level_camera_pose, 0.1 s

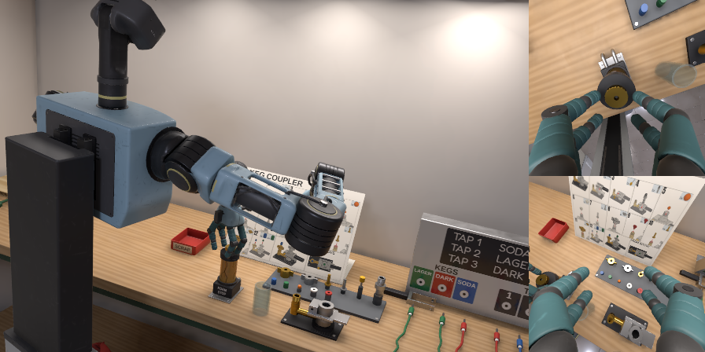R 193 595 1408, -4 76 64, 100 0 7, 72, tips 19 -44 131, 19 44 131, -19 44 131, -19 -44 131. L -32 716 1415, 0 100 0, 70 0 -71, 41, tips 18 28 131, 19 -29 131, -19 -28 131, -19 28 131. Base. Camera 1730, 4 33 94, 99 -11 0
R548649602496576564600500507072t500500500i500500500m500500500r500500500 L492679604500600500570500429041t500500500i500500500m500500500r500500500 B500500500

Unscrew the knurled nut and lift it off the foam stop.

R548649602496577564600500507072t500500499 L491679606499600500523500403041
